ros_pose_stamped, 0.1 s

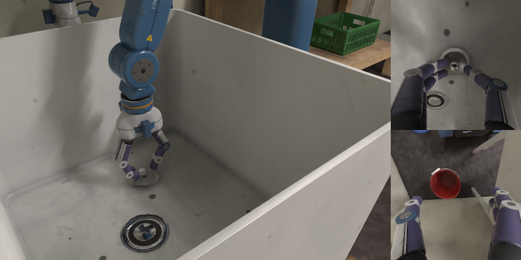R 551 -145 174, 0 -1 -100, 1 100 -1, 126, tips 0 -75 146, 12 74 147, -12 74 147. L 547 173 34, 0 0 -100, -99 13 0, 29, tips 0 23 145, 12 -23 146, -12 -23 146. Camera 818 691 502, -52 -66 -54, -79 62 1
right_pose: {position: {x: 0.5505, y: -0.1449, z: 0.1744}, orientation: {x: 0.007, y: 1.000, z: -0.004, w: 0.002}}
right_gripper: {position: 0.1261}
right_thumb: {thumb_x: 0.0000, thumb_y: -0.0749, thumb_z: 0.1456}
right_index: {index_x: 0.0115, index_y: 0.0740, index_z: 0.1466}
right_middle: {middle_x: -0.0115, middle_y: 0.0741, middle_z: 0.1465}
left_pose: {position: {x: 0.5470, y: 0.1726, z: 0.0343}, orientation: {x: 0.660, y: -0.751, z: -0.001, w: 0.002}}
left_gripper: {position: 0.0287}
left_thumb: {thumb_x: 0.0000, thumb_y: 0.0228, thumb_z: 0.1448}
left_index: {index_x: 0.0115, index_y: -0.0230, index_z: 0.1459}
left_middle: {middle_x: -0.0115, middle_y: -0.0230, middle_z: 0.1459}

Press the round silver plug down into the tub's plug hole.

right_pose: {position: {x: 0.5504, y: -0.1450, z: 0.1743}, orientation: {x: 0.008, y: 1.000, z: -0.005, w: 0.002}}
right_index: {index_x: 0.0115, index_y: 0.0736, index_z: 0.1468}
right_middle: {middle_x: -0.0115, middle_y: 0.0736, middle_z: 0.1468}
left_pose: {position: {x: 0.5468, y: 0.1729, z: 0.0281}, orientation: {x: 0.660, y: -0.751, z: 0.000, w: 0.001}}
left_gripper: {position: 0.0340}
left_thumb: {thumb_x: 0.0000, thumb_y: 0.0265, thumb_z: 0.1456}
left_index: {index_x: 0.0115, index_y: -0.0251, index_z: 0.1464}
left_middle: {middle_x: -0.0115, middle_y: -0.0251, middle_z: 0.1464}
